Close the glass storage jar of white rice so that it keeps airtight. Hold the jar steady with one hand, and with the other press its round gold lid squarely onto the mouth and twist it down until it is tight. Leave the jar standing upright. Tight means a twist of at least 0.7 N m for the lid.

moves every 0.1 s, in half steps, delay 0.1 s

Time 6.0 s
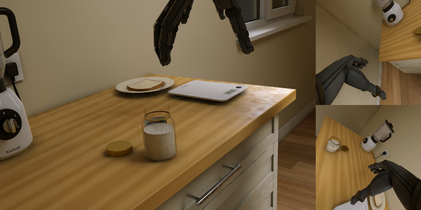C518 R528519479500600500400500490080t513490603i518589604m503590605r489590602e615428484 L514517351500600500599500510080t513510603i518411604m503411605r489410602e605433347

hold
R500504500 L500504500
R500514500e500516500 L500514500e500516500
R502530499e502532499 L500528500e502532499
R502542499e500542500 L502542499e500542500
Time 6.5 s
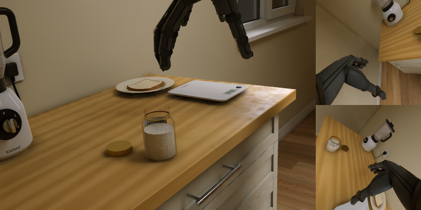C518 R528521479500600500400500490080t513490603i518589604m503590605r489590602e614429484 L514520351500600500600500510080t513510603i518411604m503411605r489410602e605434347

R500548500e496544502 L502550499e496542502
R500548500e494542501 L500548500e496542502
R500542500e497540499 L500542500e498540501
R500538500e500540500 L500538500e500540500
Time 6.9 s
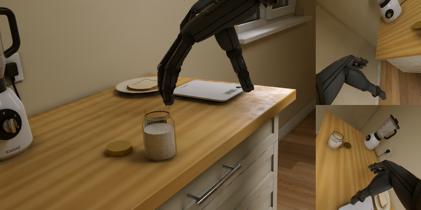C518 R528532479500600500400500490080t513490603i518589604m503590605r489590602e614438484 L514530351500600500599500510080t513510603i518411604m503411605r489410602e604444347

R502540499e500540500 L500540500e500540500
R500538500e502540499 L500538500e500540500
R500536500e502540499 L500538500e502540499
R500538500e501540502 L500538500e502540499
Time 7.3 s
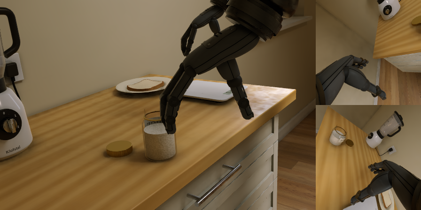C518 R528541479500600500400500490080t513490603i518589604m503590605r489590602e614447484 L514539351500600500599500510080t513510603i518411604m503411605r489410602e604453347

R500540500e500540500 L502538499e500540500
R501532502e504538498 L502532499e504538498
R500518500e508530499 L501518502e505530498
hold
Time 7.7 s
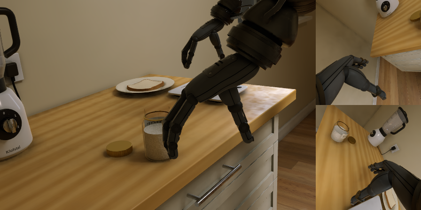C518 R528549479500600500400500490080t513490603i518589604m503590605r489590602e614456484 L514547351500600500600500510080t513510603i518411604m503411605r489410602e605461347

hold
hold
hold
hold
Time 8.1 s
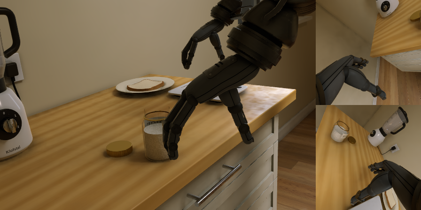C518 R528549479500600500400500490080t513490603i518589604m503590605r489590602e615458484 L514547351500600500599500510080t513510603i518411604m503411605r489410602e605463347

R485502487500494500500 L500504511508498503500
R467506471500488500500 L500506524517496508500
R447508456500482500500 L497510538525492511500
R435510444500478500500 L495512548532490512500
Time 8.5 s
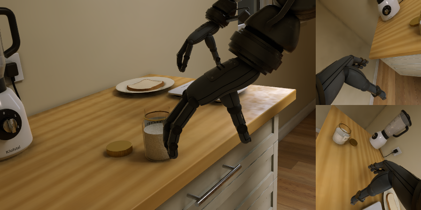C518 R523550474500600500401500484080t513490603i518589604m503590605r489590602e611459484 L513548355496600508599503512080t513510603i518411604m503411605r489410602e605463347

R432512441500478500500 L497514552533490514500
R430510442500476500500 L497514552533490516500
R432510441500476500500 L498514554533492516500
R432512441498476501500 L497514552534492513500
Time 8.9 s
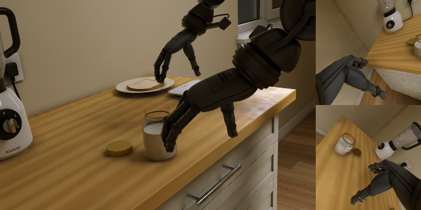C518 R508552461500600500406501467080t513490603i518589604m503590605r489590602e597466483 L512551367483593532597510521080t513510603i518411604m503411605r489410602e604463349

R431510439499476503500 L497514552534490513500
R430512442501476502500 L497516552533490514500
R432516441500476500500 L498516554533490514500
R433522443500476500500 L498516554533490514500
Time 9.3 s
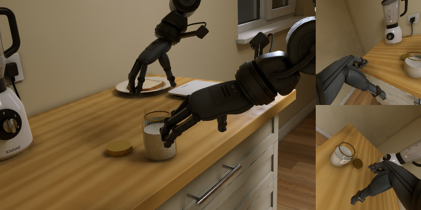C518 R492555448500600500413500450080t513490603i518589604m503590605r489590602e583477480 L511554380471580552594513531080t513510603i518411604m503411605r489410602e600466351

R435528444500476500500 L497516552533490516500
R436532445498476501500 L497516552533490516500
R443534451499480503500 L497520552534492513500
R452532460501482502500 L494524551534492513500
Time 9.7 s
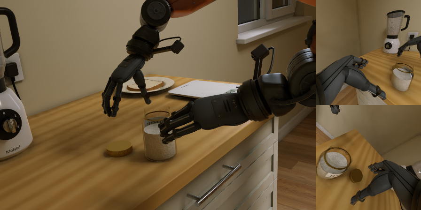C518 R478562435501600500424500435080t513490603i518589604m503590605r489590602e569494473 L509557392459561568590515542080t513510603i518411604m503411605r489410602e592471354

R464524468501486502500 L493530547533490516500
R473518479499490503500 L493534543533490516500e446564526
R486508489 L492536536530492513500e451566522
R497502497 L493536529525492511500
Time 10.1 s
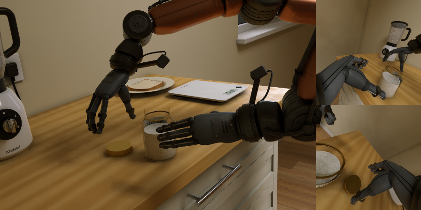C518 R471567429500600500431500428080t513490603i518589604m503590605r489590602e561510463 L507563403448537577585512551080t513510603i518411604m503411605r489410602e581483358

R500498500500500500500 L494530516519494509500
L495524509516496506500
L498512505509498505500
hold
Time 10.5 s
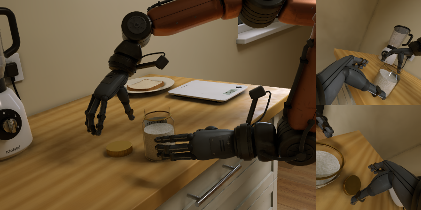C518 R471567429500600500431500428080t513490603i518589604m503590605r489590602e561512462 L505569406443523579582510556080t513510603i518411604m503411605r489410602e574495360

hold
hold
R503514501500498500500t500505501i500495501m500495500r500495500 L489502514
R503530503 L474502531
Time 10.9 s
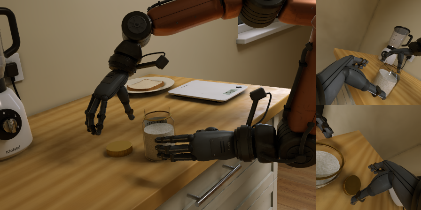C518 R471567429500600500431500428080t513490603i518589604m503589605r489590602e561511462 L505569406443522579582510556080t513510603i518411604m503411605r489410602e573496360

R504542505500496500500t500505501i500496501m500495500r500495500 L466504546
R505546502500494500500t500506501i500497501m500499500 L463506554
R504544500t500512501i500494501m500498500 L464506551
R503536501t500499500i500500499m500499500 L468504545
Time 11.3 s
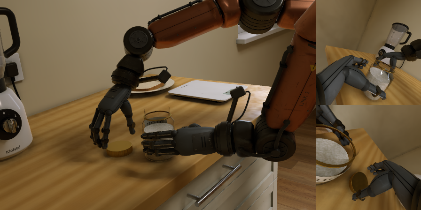C518 R472577430500600500433500425073t513497605i518583606m503584605r490584602e560515464 L497570417443522579582510556080t513510603i518411604m503411605r489410602e571500366

R501526502t500496499i500502499 L478502534
R500516500t500494499 L486502522
L491500510
R502502499
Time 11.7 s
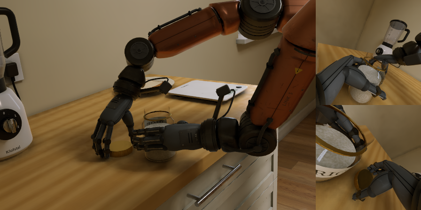C518 R472582430500600500433500425074t513496604i518583605m503583605r490584602e559519464 L493571423443522579582510556080t513511603i518411604m503411605r489410602e570504371

hold
hold
L498500501
L496500502
L495500504
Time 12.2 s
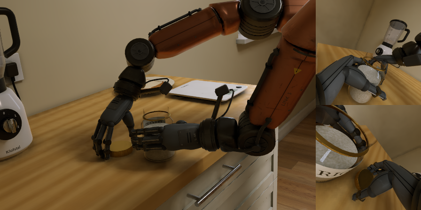C518 R472582430500600500433500425075t513496604i518583605m503583605r490584602e559519464 L492571423443522579582510556080t513511603i518411604m503411605r489410602e570504371

Lt500499500
hold
L498498501
hold
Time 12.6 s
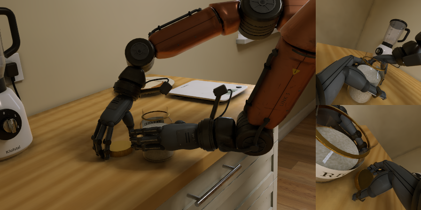C518 R472582430500600500433500425075t513496604i518583605m503583605r490584602e559519464 L492571424443522579582510556080t513510603i518411604m503411605r489410602e570504372

hold
L504498500
L506498499
L508498499
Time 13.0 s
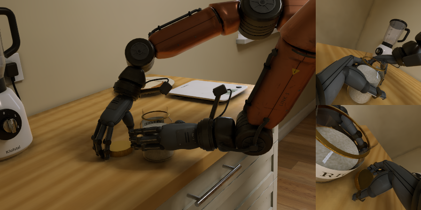C518 R472582430500600500433500425075t513496604i518583605m503583605r490584602e559519464 L492571424443522579582510556080t513510603i518411604m503411605r489410602e570504372

L508500499
hold
hold
hold
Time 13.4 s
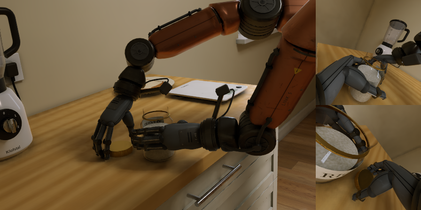C518 R472582430500600500433500425075t513496604i518583605m503583605r490584602e559519464 L493571424443522579582510556080t513510603i518410604m503411605r489410602e570504371

hold
Li500501500
hold
hold
Rt500505500i500495500m500495500r500495500 Lt500490501i500509501m500505500r500505500
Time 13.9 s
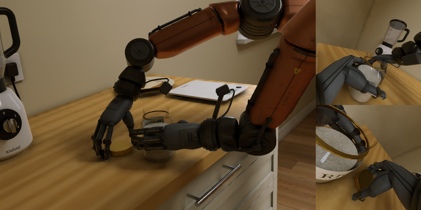C518 R472582430500600500433500425075t513496604i518583605m503583605r490584602e559519464 L493571424443522579582510556080t513510603i518412604m503411605r489410602e570504371

hold
Rt500505500i500495500m500495500r500495500 Lt500491501i500508501m500505500r500505500
Rt500505500i500495500m500495500r500495500 Lt500493500i500506500m500505500r500505500
Rt500505500i500495500m500495500r500495500 Lt500496500i500505500m500505500r500505500
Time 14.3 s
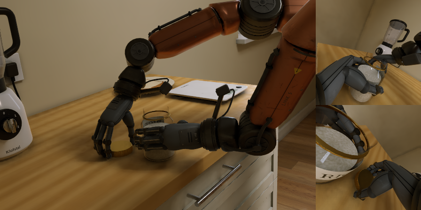C518 R472582430500600500433500425064t513501605i518577605m503578605r490578602e559519464 L493571424443522579582510556069t513500604i518421605m503416605r490416602e570504371

Rt500505500i500495500m500495500r500495500 Lt500499500i500499500m500505500r500505500
Rt500505500i500495500m500495500r500495500 Lm500505500r500505500
Rt500499500i500499500m500495500r500495500 Lm500505500r500505500
Rt500511500i500494500m500497500r500495500 Lm500505500r500505500
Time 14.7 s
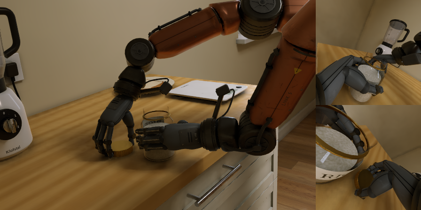C518 R472582430500600500433500425055t513505604i518573605m503573605r490572602e559519464 L493571424443522579582510556066t513500604i518421605m503422605r490422602e570504371

Rt501529496i500485499m500494499r500497500 Lm500505500r500505500
Rt503544488i499477496m500489498 Lt500494501i500502500m500501500
Rt504544487i499475496m500487498 Lt501476500i500512501m500505500
Rt504544486i499472495m500484497r500493499 Lt502459494i500521500m500510499r500505500
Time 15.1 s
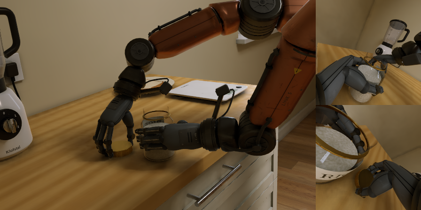C518 R472582430500600500433500425051t513508605i518572605m503573605r490569602e559519464 L493571424443522579582510556063t513500604i518422605m504425605r490426602e570504371

Rt504543486m501484497 Lt503453488i499525498m500514498r500507500
R500496500
R500484500t503543485r501494499
R500468500 Lr501508500
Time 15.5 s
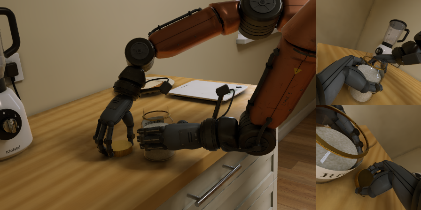C518 R472581430500600500433500425051t514508605i518571605m503572605r489567602e559519464 L493571424443522579582510556058t514496604i517425605m503426605r489425602e570504371

R500448500 Lt502455488
R500434500
R502428499500498500500
R505428498500492500500
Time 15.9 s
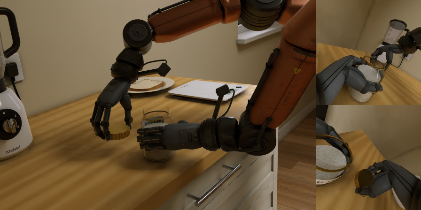C518 R472570430500600500433500425051t514508605i518572605m503572605r489567602e560513464 L493571424443522579582510556058t514496604i517425605m503426605r489425602e570504371

R515428495500480500500
R527432492500468500500
R535444484500462500500
R541456479500462500500t501543486
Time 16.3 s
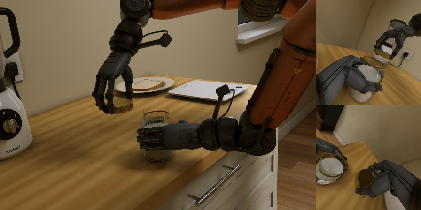C518 R476554429500600500448500415051t514508605i518572605m503572605r489567602e561508463 L493571424443522579582510556058t514496604i517425605m503426605r489425602e570504371

R550470475499464498500
R558480474499464498500
R556488477500468500500
R547492479500474500500
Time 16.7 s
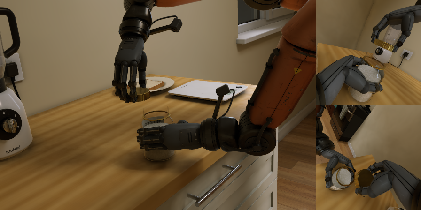C518 R487549423500600500474500404051t514508605i518571605m503572605r489567602e564501466 L493571424443522579582510556058t514496604i517425605m503426605r489425602e570504371

R538496483500480500500
R527498488500486500500 Lt501455488i500523498
R513496494499492498500
R504498498
